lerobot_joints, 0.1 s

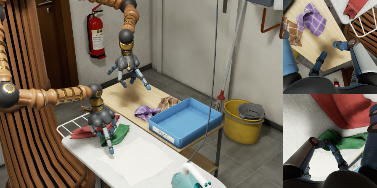R joints 46 64 -116 107 54 -66 26, 567 -94 916, 8 14 -99, 69 71 15, 0, tips 0 -8 176, 135 0 166, 0 7 174, -135 0 166. L joints 66 68 -110 126 60 -89 146, 496 241 1037, 0 0 -100, -15 -99 0, 34, tips 0 27 179, 146 0 157, 0 -27 179, -146 0 158. Torso joints 559. Base. Camera 1538 -1377 2124, -44 74 -52, 87 50 -2
{"right_j1.pos": 45.6, "right_j2.pos": 64.0, "right_j3.pos": -116.1, "right_j4.pos": 106.5, "right_j5.pos": 54.3, "right_j6.pos": -66.3, "right_j7.pos": 26.5, "right_grip.pos": 0, "right_thumb_x.pos": 0.0, "right_thumb_y.pos": -7.8, "right_thumb_z.pos": 175.9, "right_index_x.pos": 135.1, "right_index_y.pos": 0.0, "right_index_z.pos": 166.1, "right_middle_x.pos": -0.1, "right_middle_y.pos": 7.3, "right_middle_z.pos": 174.4, "right_ring_x.pos": -134.7, "right_ring_y.pos": 0.0, "right_ring_z.pos": 166.0, "left_j1.pos": 65.8, "left_j2.pos": 67.6, "left_j3.pos": -109.7, "left_j4.pos": 126.2, "left_j5.pos": 60.3, "left_j6.pos": -88.7, "left_j7.pos": 146.0, "left_grip.pos": 17, "left_thumb_x.pos": 0.0, "left_thumb_y.pos": 26.7, "left_thumb_z.pos": 178.7, "left_index_x.pos": 146.0, "left_index_y.pos": 0.0, "left_index_z.pos": 157.5, "left_middle_x.pos": -0.3, "left_middle_y.pos": -26.8, "left_middle_z.pos": 179.3, "left_ring_x.pos": -145.7, "left_ring_y.pos": 0.0, "left_ring_z.pos": 157.7, "t1.pos": 558.8, "forward.pos": 0.0, "left.pos": 0.0, "turn_left.pos": 0.0}

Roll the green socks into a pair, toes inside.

{"right_j1.pos": 38.2, "right_j2.pos": 65.3, "right_j3.pos": -113.5, "right_j4.pos": 100.6, "right_j5.pos": 62.1, "right_j6.pos": -73.7, "right_j7.pos": 25.4, "right_grip.pos": 0, "right_thumb_x.pos": 0.0, "right_thumb_y.pos": -3.3, "right_thumb_z.pos": 172.9, "right_index_x.pos": 127.1, "right_index_y.pos": 0.0, "right_index_z.pos": 171.1, "right_middle_x.pos": -0.1, "right_middle_y.pos": -0.1, "right_middle_z.pos": 170.1, "right_ring_x.pos": -126.7, "right_ring_y.pos": 0.0, "right_ring_z.pos": 171.0, "left_j1.pos": 65.9, "left_j2.pos": 67.6, "left_j3.pos": -109.7, "left_j4.pos": 126.4, "left_j5.pos": 60.3, "left_j6.pos": -88.7, "left_j7.pos": 146.0, "left_grip.pos": 18, "left_thumb_x.pos": 0.0, "left_thumb_y.pos": 26.7, "left_thumb_z.pos": 178.8, "left_index_x.pos": 146.4, "left_index_y.pos": 0.0, "left_index_z.pos": 157.4, "left_middle_x.pos": -0.3, "left_middle_y.pos": -26.7, "left_middle_z.pos": 179.3, "left_ring_x.pos": -146.0, "left_ring_y.pos": 0.0, "left_ring_z.pos": 157.4, "t1.pos": 558.8, "forward.pos": 0.1, "left.pos": -0.1, "turn_left.pos": 0.0}
